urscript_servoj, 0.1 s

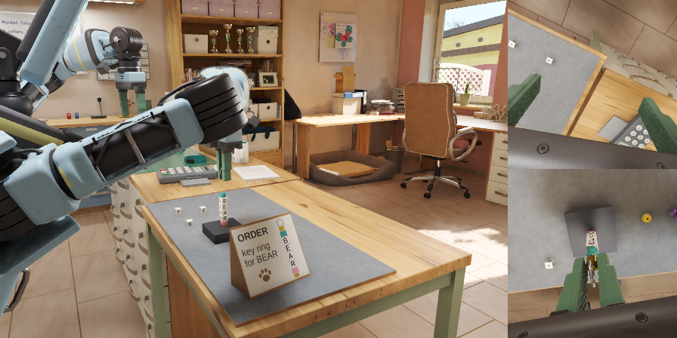R joints 145 28 -103 88 112 -91 -115, 542 -143 171, 0 -1 -100, -13 -99 1, 13. L joints 161 38 -98 95 -56 104 -121, 458 196 307, 0 0 -100, 0 100 0, 110. Torso joints 371. Base. Camera -3 -913 425, 62 74 -25, 77 -64 -1
servoj([2.5280, 0.4928, -1.8005, 1.5315, 1.9495, -1.5841, -2.0138]) # right
rq_move(225) # right
servoj([2.8056, 0.6656, -1.7150, 1.6559, -0.9790, 1.8213, -2.1168]) # left
rq_move(0) # left
set_torso([0.371])
set_base([0.000, 0.000, 0.0000])

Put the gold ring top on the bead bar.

servoj([2.5220, 0.4955, -1.7994, 1.5422, 1.9513, -1.5825, -2.0012]) # right
rq_move(235) # right
